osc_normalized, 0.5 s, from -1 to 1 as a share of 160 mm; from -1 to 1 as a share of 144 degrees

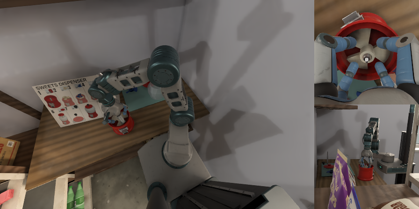R 376 238 119, 0 0 -100, 94 35 0, 62, tips 0 -41 158, 40 0 157, 0 40 157, -40 0 157. Base. Camera 5 135 707, 51 -22 -83, -39 -92 0

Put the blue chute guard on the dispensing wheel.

[0.024, -0.038, 0.304, -0.001, 0.001, 0.002, 0.22, 0.000, 0.000, 0.000, 0.000, 0.000, 0.000, 0.000, 0.000, 0.000, 0.000, 0.000, 0.000, 0.000, 0.000, 0.000]
